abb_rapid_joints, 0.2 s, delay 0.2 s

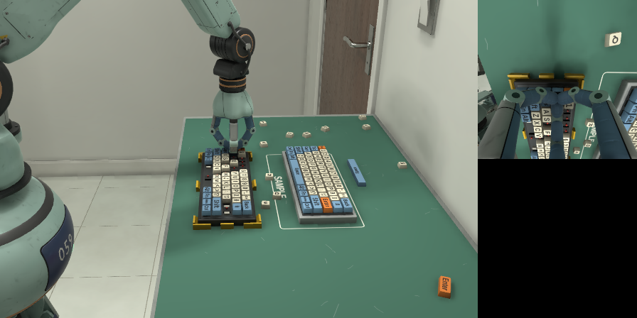R joints -39 43 97 -4 36 72, 403 338 37, 0 1 -100, 87 -49 0, 0, tips 0 -7 132, 6 4 132, -7 3 132. Torso joints 318. Base. Camera 379 -752 540, 3 90 -43, 100 -4 0
MoveAbsJ [-39.3,43.4,97.2,-4.2,36.1,71.9], vmax, fine, tool0;
g_MoveTo 0.0;
Set_thumb [0.0,-7.3,132.3];
Set_index [6.0,4.4,132.4];
Set_middle [-6.8,3.2,132.1];
Set_torso [317.9];
Set_base [0.0,0.0,0.0];

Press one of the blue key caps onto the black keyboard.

MoveAbsJ [-39.1,43.4,97.2,-4.2,35.9,70.7], vmax, fine, tool0;
Set_thumb [0.0,-2.0,128.6];
Set_index [-1.2,-0.6,127.0];
Set_middle [0.3,-0.6,126.7];
Set_base [0.1,0.0,0.0];
